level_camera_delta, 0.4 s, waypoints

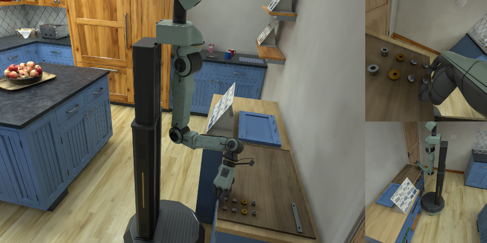R 257 897 882, 6 100 -4, -53 0 -85, 17, tips 22 31 128, 23 81 131, 8 53 90, -13 49 80. Base. Camera 912, 3 48 88, 100 -6 0

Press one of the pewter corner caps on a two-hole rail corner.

R500507500501499501502t499500500i499500499m500499500r500500500 B500500500
